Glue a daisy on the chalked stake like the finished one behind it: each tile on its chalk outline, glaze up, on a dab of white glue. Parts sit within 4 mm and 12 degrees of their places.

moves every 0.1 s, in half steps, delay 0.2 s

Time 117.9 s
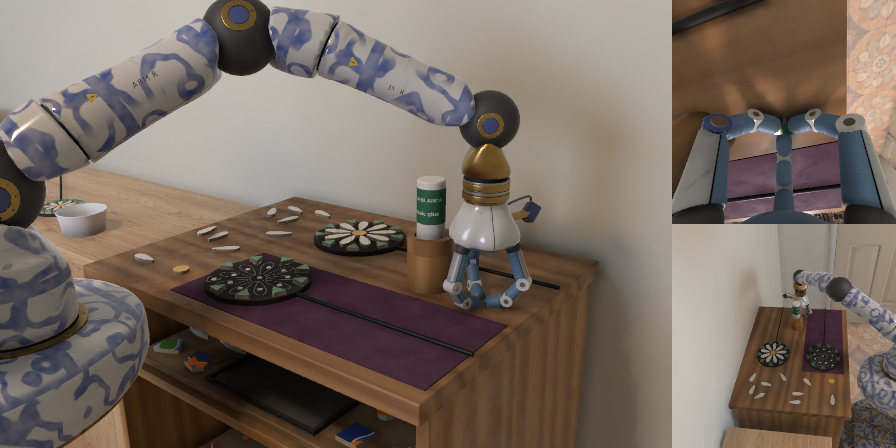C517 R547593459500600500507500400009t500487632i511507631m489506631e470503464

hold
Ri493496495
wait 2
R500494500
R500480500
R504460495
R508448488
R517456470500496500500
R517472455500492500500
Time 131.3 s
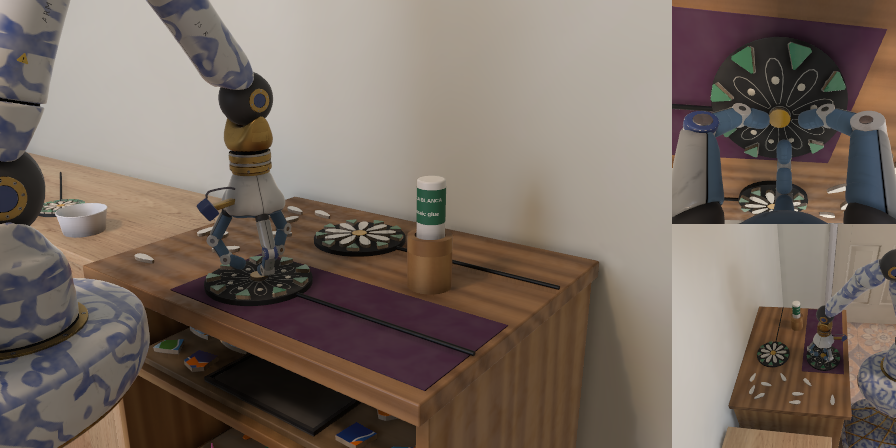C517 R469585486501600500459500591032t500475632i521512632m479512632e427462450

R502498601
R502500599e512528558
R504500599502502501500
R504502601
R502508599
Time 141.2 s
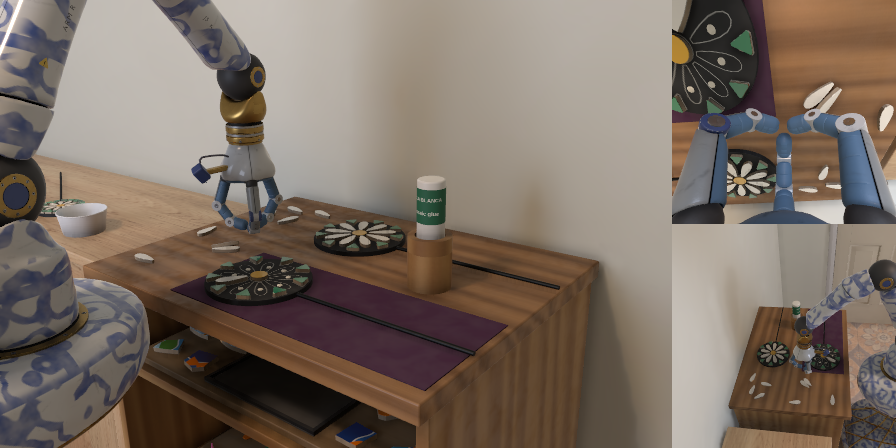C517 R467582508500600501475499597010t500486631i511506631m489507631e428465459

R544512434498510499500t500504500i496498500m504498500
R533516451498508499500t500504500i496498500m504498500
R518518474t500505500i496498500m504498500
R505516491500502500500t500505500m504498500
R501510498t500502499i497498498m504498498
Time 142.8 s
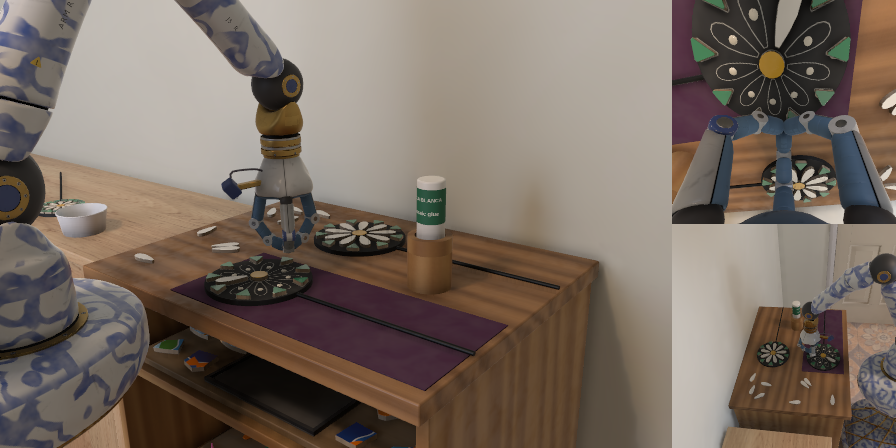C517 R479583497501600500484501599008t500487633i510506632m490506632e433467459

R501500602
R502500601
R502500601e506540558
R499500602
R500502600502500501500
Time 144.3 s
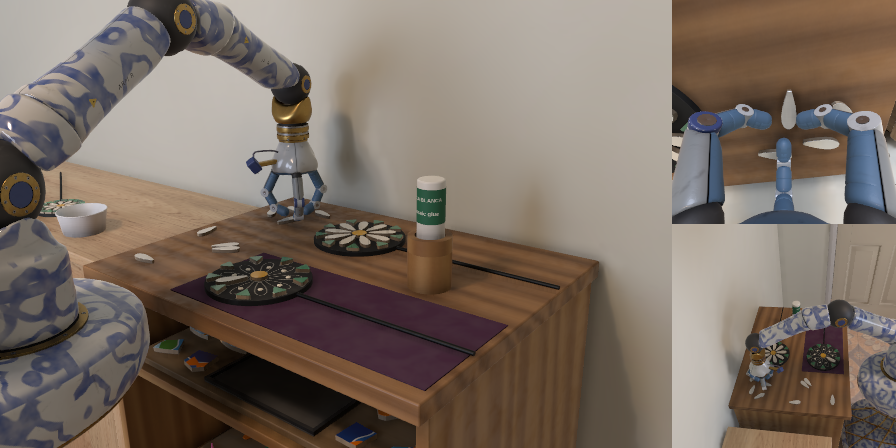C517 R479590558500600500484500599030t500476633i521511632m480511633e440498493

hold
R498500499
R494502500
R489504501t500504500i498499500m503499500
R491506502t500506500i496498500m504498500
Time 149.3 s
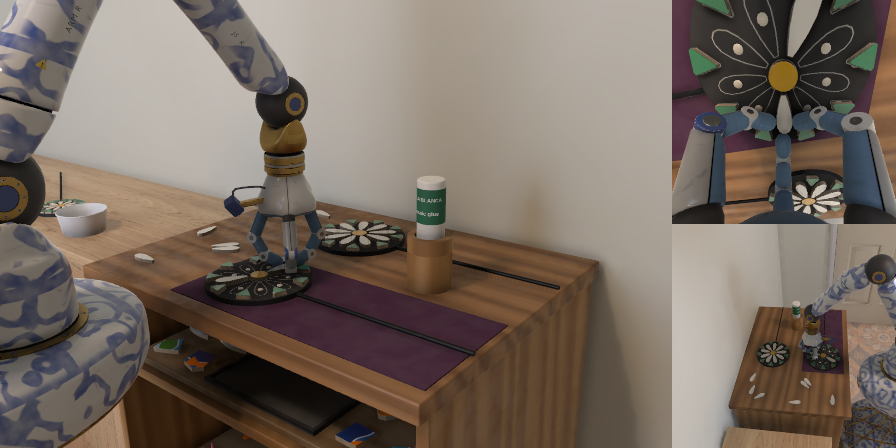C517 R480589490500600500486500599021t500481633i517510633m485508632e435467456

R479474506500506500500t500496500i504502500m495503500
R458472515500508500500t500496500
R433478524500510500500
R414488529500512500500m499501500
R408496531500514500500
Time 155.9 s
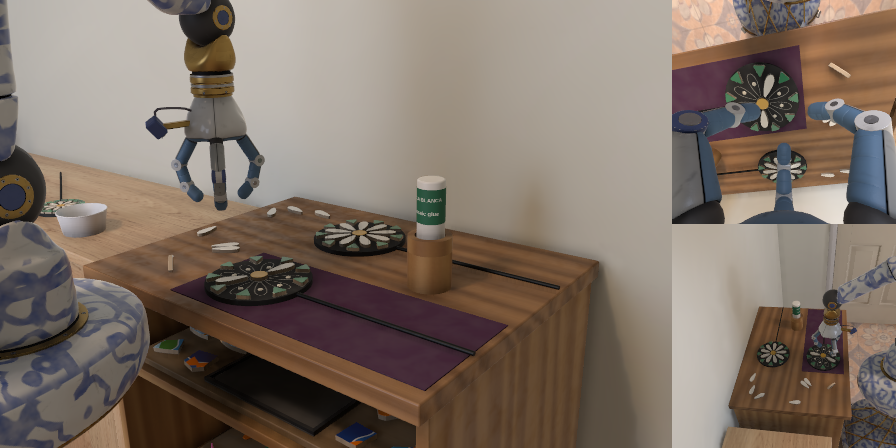C517 R456560486500600500485500599056t500464638i531518638m469518638e408456435

R461524528498534499500i492495497m508495497
R448530537500548500500t500503499
R440536541500560500500t500502500i498499500
R440542543500566500500t500497502i499500500
R443550540500564500500t500494501i496498498m504498498
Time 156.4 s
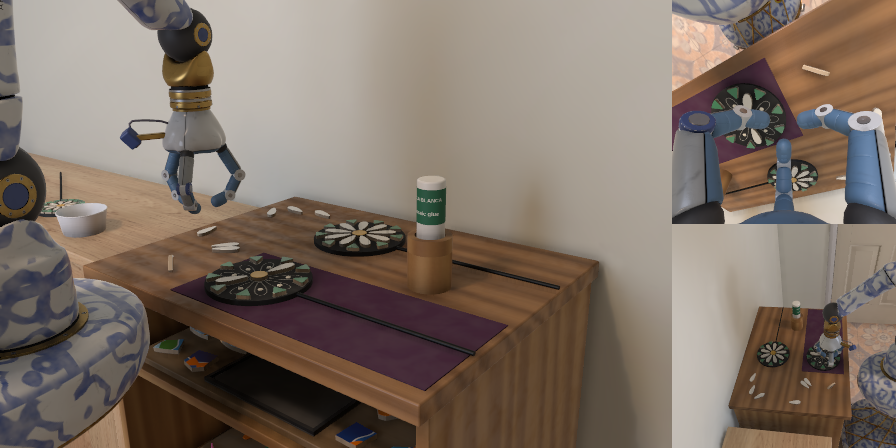C517 R444567495500600499522501598032t500475633i521512632m479512632e409457439

R451560532502556501500t500502499i499500500m500500501
R464568525502544499500i501500501m499501501
R477568516502530501500t500505499i502501501e512516558
R487558509502516501500
R495540503
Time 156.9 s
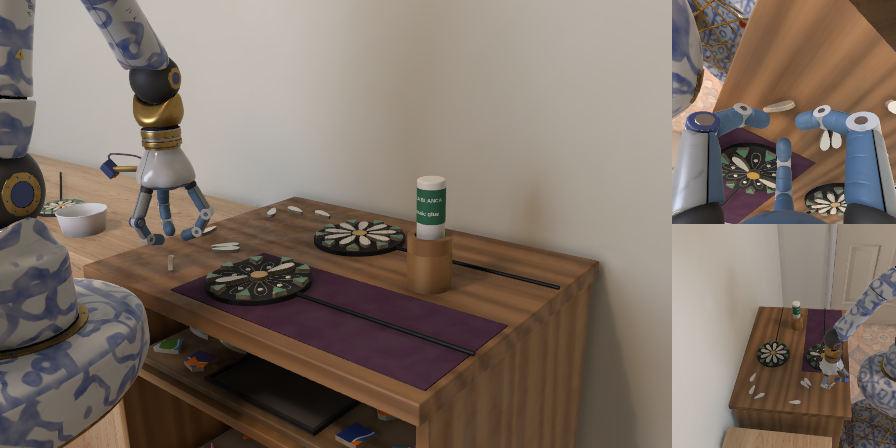C517 R432584503500600499564501577030t500476632i520512633m480512633e413460453

R498524499500502500500
R495510496
R488502497
R486498498
R486498498
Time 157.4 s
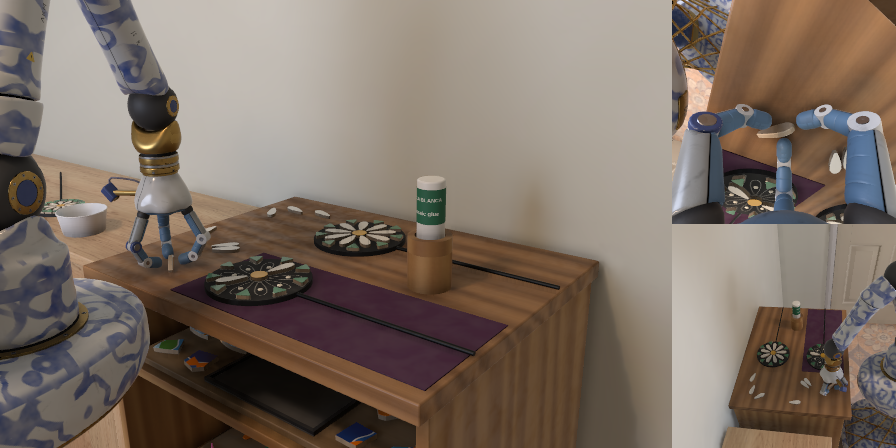C517 R430591503500600499566501575031t500476632i521512633m480512633e414462458

R488500499
R492500498
R496500499
R500498500
R509496498
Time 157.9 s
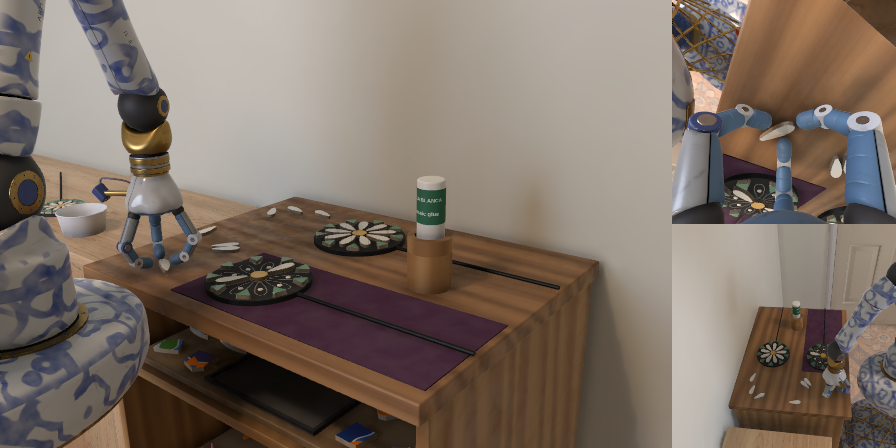C517 R427591503500600499566500575031t500476632i521512633m480512633e413461458

R516496496
hold
hold
hold
R499502504
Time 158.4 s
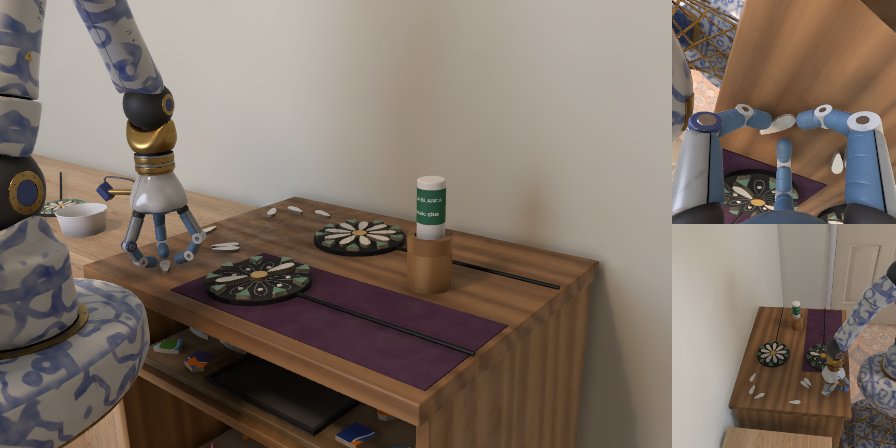C517 R429590502500600499566501575031t500476632i521512633m480512633e414461457

R496504507502498501500t500502500i497499500m503498500
R496506505t500505500i496497500m505497500
R498508499i496497500
Rt500504500i496497500m505497500
Rt500503500i495498500m505497500
Rt500503500i495498500m505497500
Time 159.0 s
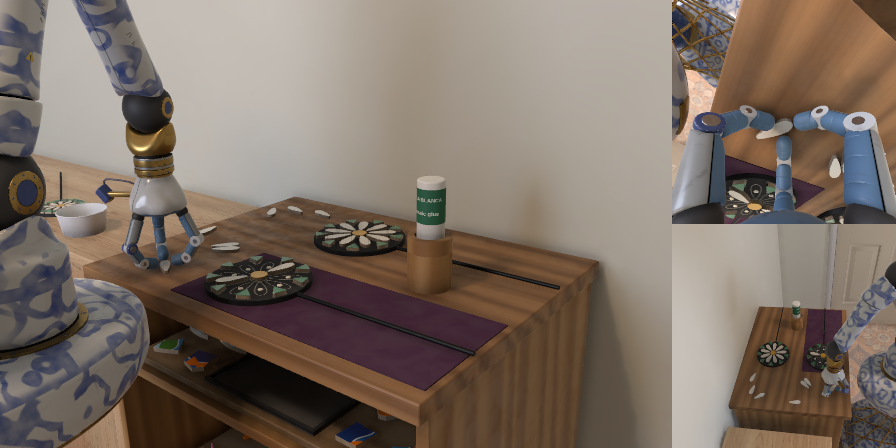C517 R428592503500600500566500576021t500481632i517509633m484509633e414462459

Rt500499500i498499500m501500499
Rt500501499i497498498m504498497
R500492500500502500500t500502498i496498497m505497496
R502482501500504500500i498499498m503498498
R513468498500508500500m502497498
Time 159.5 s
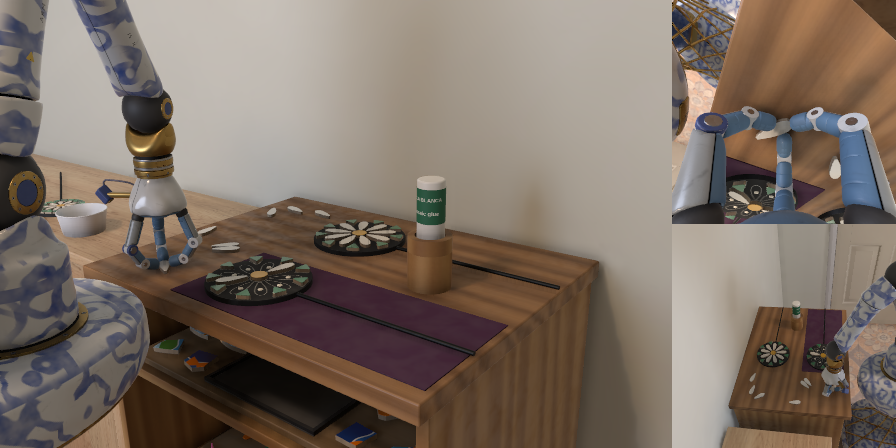C517 R428592503500600500566500575017t500481633i513508633m487508633e414462458

R529458494500514500500
R556464487500520500500
R582476482500526500500
R602488480500528500500
R609496478498528499500m502496497
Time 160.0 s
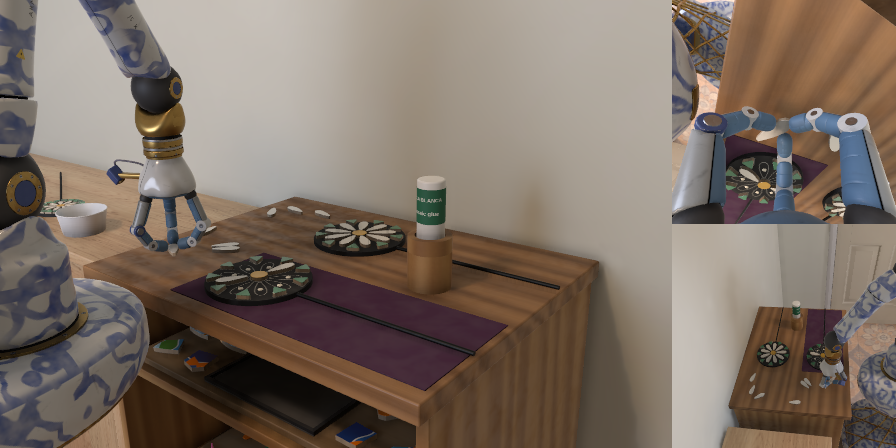C517 R438583501500600500575500566016t500481633i513507632m487509633e414460451

R607502477499528498500t500503498
R594506479501526498500i499499499
R576512483501522498500
R556518487499518498500
R531520494499512498500
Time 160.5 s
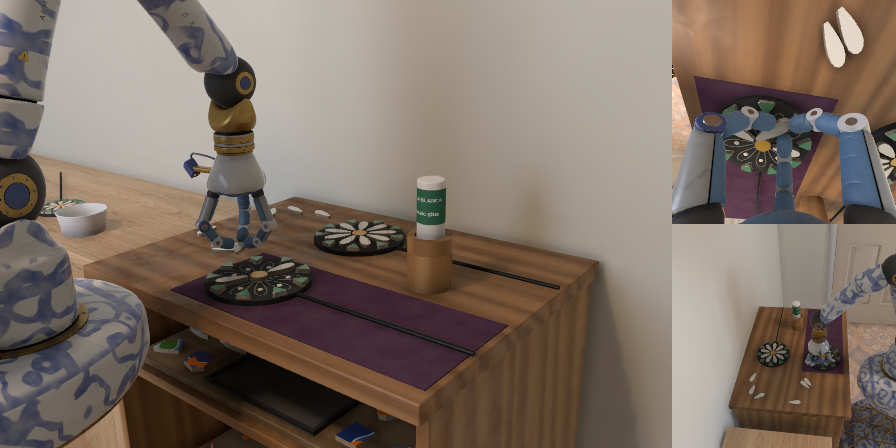C517 R466583495499600500590500544016t500481633i513507632m487508632e425463455

R511516499501506498500
R501510498
hold
R500500500
hold
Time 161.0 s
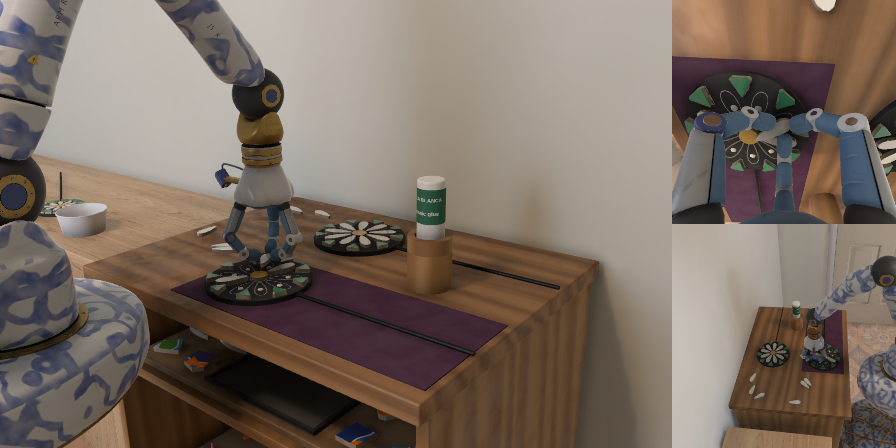C517 R472587494500600500593500537016t500481633i513507632m487508632e428465458

R500500500500502500500
R501500502500510500500i500499500m502495498
R505502506499518502500
R503506505499514502500
R501508502500504500500i497499499m503496498
R500508500
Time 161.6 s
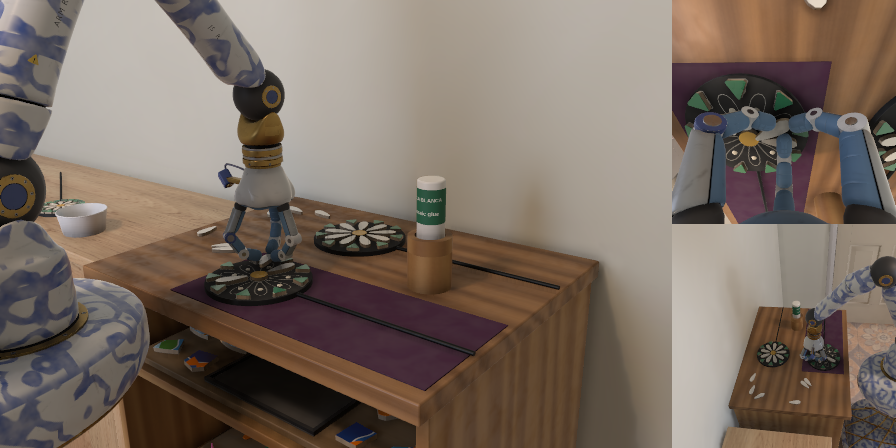C517 R472587495500600500596500529016t500481633i513507632m486508633e429466459

R500508500i499500499
hold
hold
Rt500502498m502498498
Rt500501499i499500500m501499499
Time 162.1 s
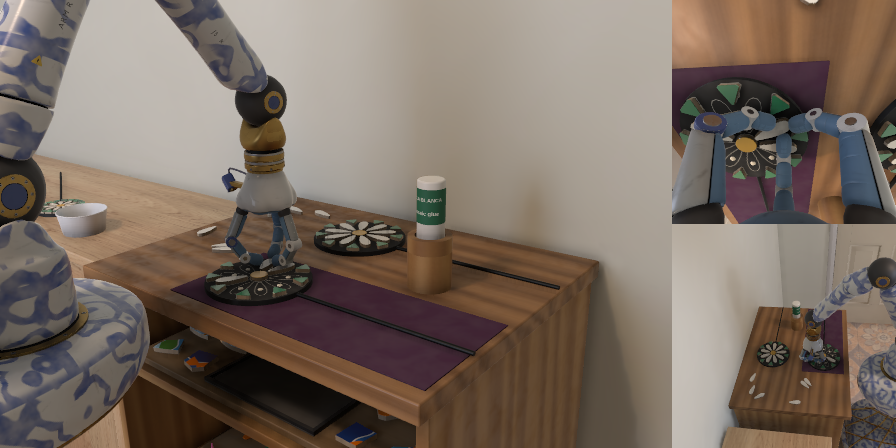C517 R472589495500600500596500529016t500481633i513507632m486508633e429466460

Rt500499500i501500500m499500500
Rt500498500i501501500m499501500
Ri502501500m498501500
Rt500499500
Rm498501501
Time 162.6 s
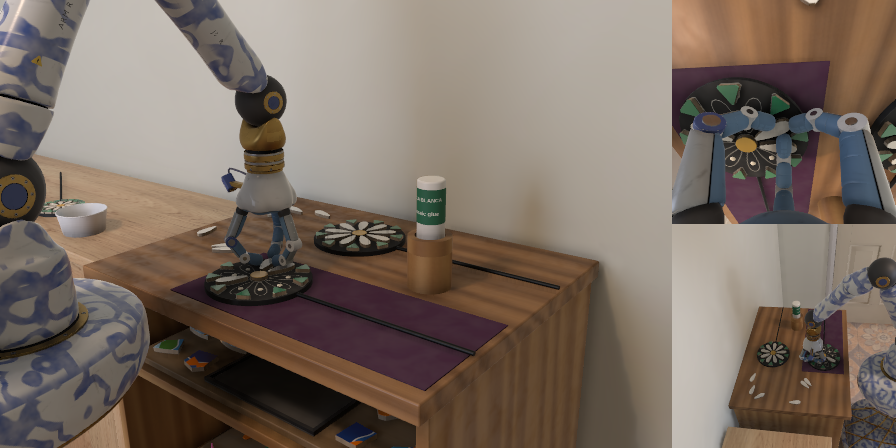C517 R472589495500600500596500529018t500480633i513507632m486508632e429466460

R501492498500498500500m498501501
R498480499500494500500t500498500i502501500m496502501
R491468502500482500500t500493500i508505500m491505500
R481460507499470502500t500488501i513508502m488507501
R470466510499456502500t500487505i516509508m486508507
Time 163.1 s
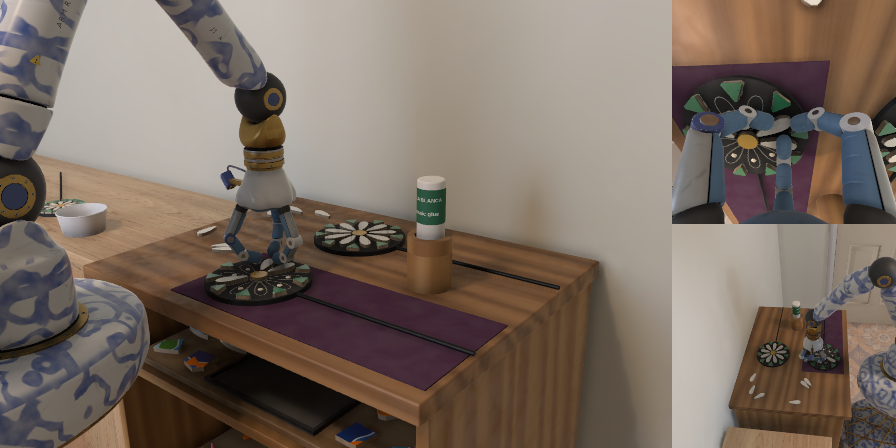C517 R472586495500600500595500533023t500478633i516509632m482510633e427464458

R461476512499446502500t500484513i513508512m486508512
R457484512499444502500t500483512i516509511m487508510
R454490514499444504500t500483507i516510507m485509506
R452494515499442504500t500484502i517510503m484509503
R452498513499442504500t500484500i517509501m483510501
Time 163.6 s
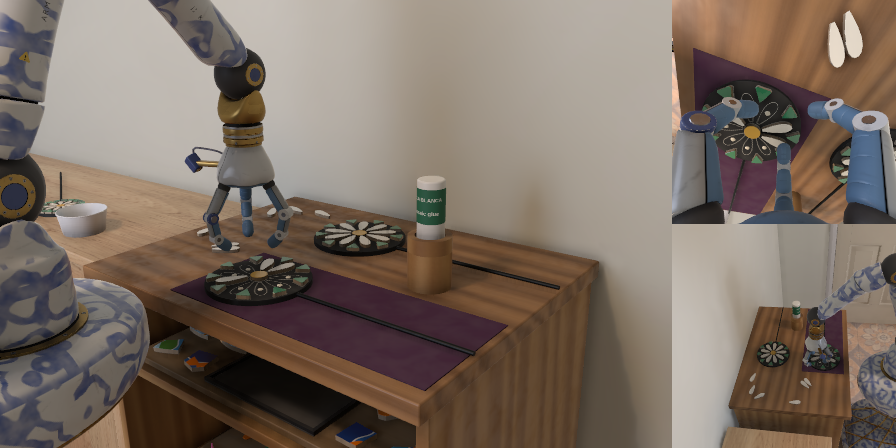C517 R462579498499600499570501572073t500454646i538522645m462522645e422461453

R452500513501442502500t500482500i516509500m484509500
R452500515501442502500t500481500i516509500m484509500
R452502513501442504500t500482500i515509500m485509500
R454504514501444504500t500490500
R454506514501452504500t500496500
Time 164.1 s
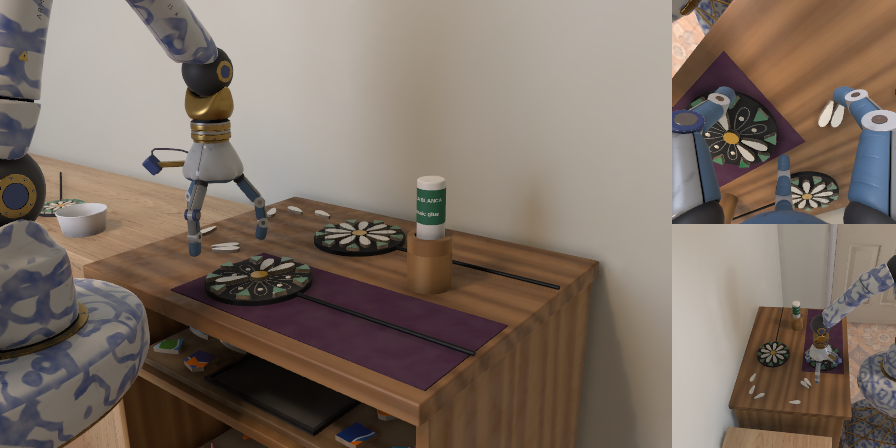C517 R448579502498600498520503598132t500425647i565537647m436537647e419460452

R457510512501462502500
R471514508499476502500
R486514504499486502500
R498510501
hold
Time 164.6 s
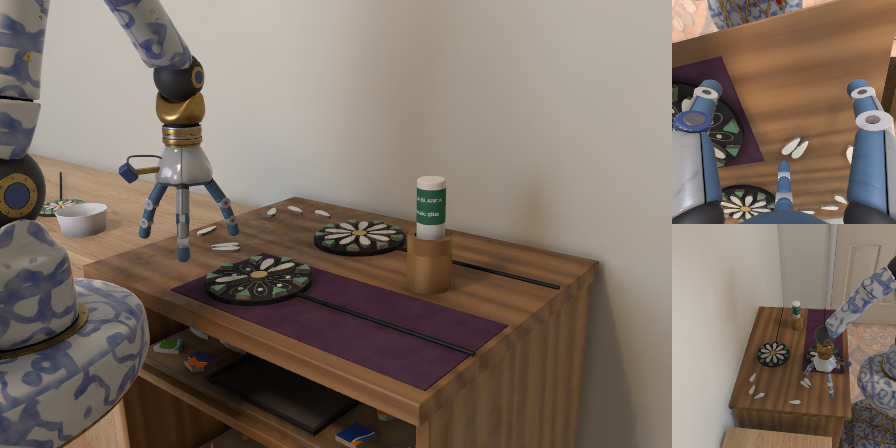C517 R438581505496600496484503599142t500418647i572541647m429541647e418461454

hold
hold
R496510501
R493522502
R496522501
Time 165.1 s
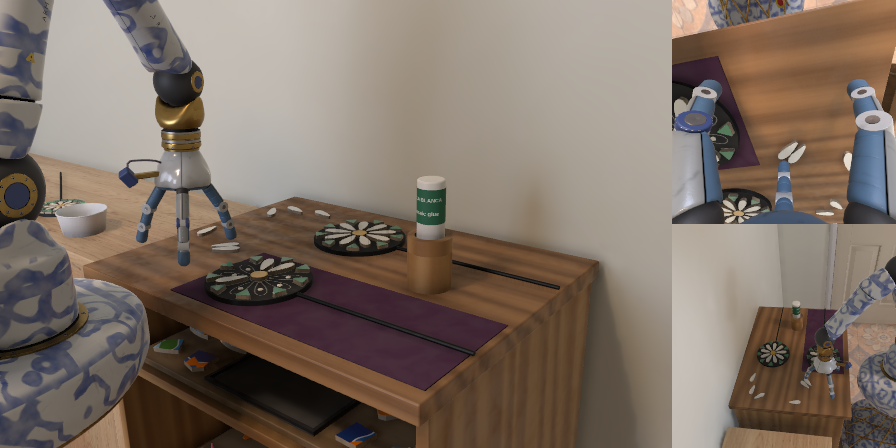C517 R437583505496600497483503598142t500418647i572541647m429541647e419461455

R498516499
R495508494
R493502488
R488502478m502498501
R482500470
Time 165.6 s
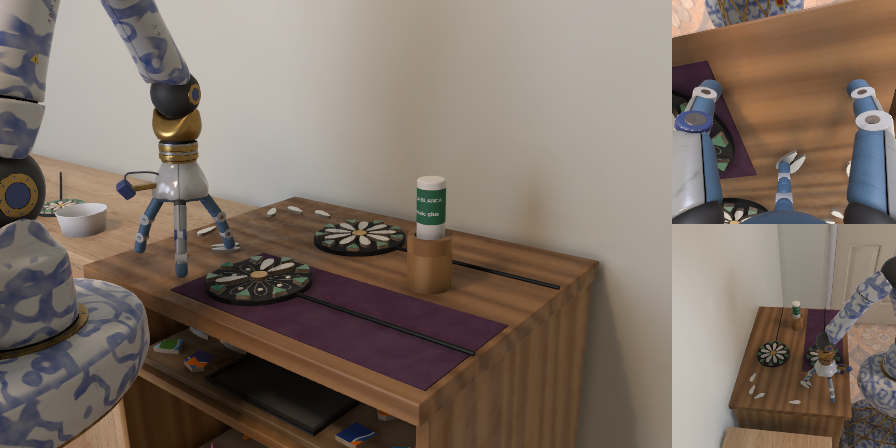C517 R436587504496600497483502598142t500418647i572541647m427543646e419462456

R483500472m504497502
R488500478
R493498488
R497492495m504497502
R500480500
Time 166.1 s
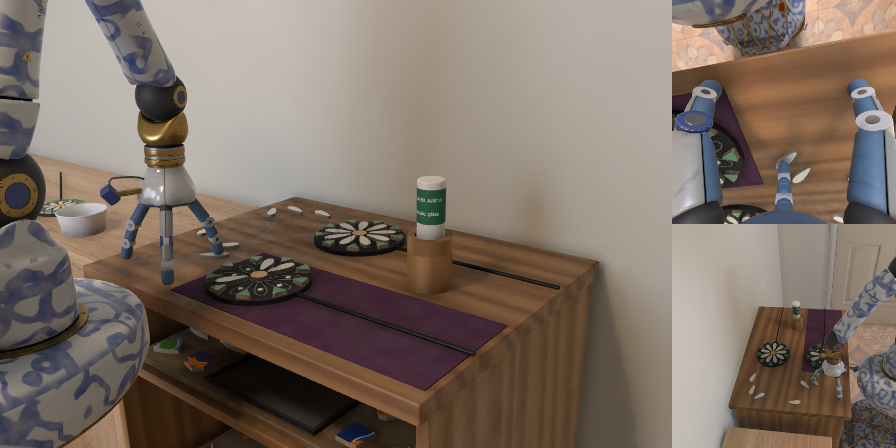C517 R432587498496600497483502598142t500418647i572541647m428542646e416460452

R502472501m501500500
R500480500500498500500m499501499
R500492500m498501499
hold
hold
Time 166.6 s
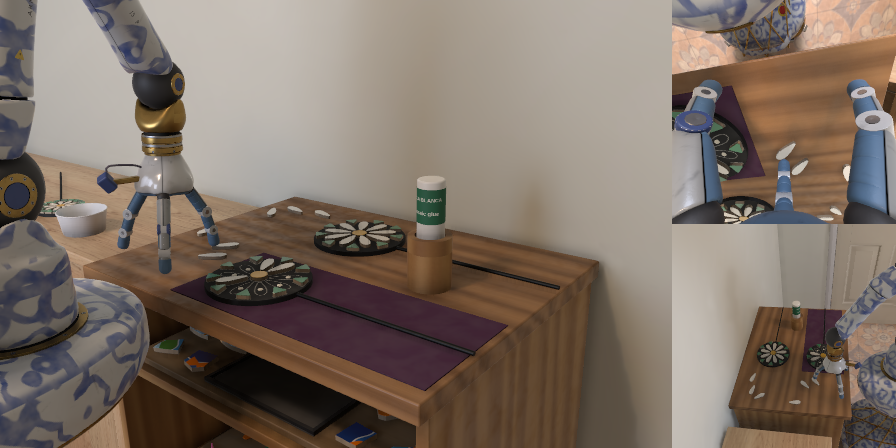C517 R432582497496600497482502598142t500418647i572541647m430540647e414459448

R505500504500502500500
R508500507t500503500i497498500m502499500
R510500507500504500500t500508500i492495500m507496500
R510502507500506500500t500511500i490494500m510494500
R510502507500508500500t500510499i491495499m509495499
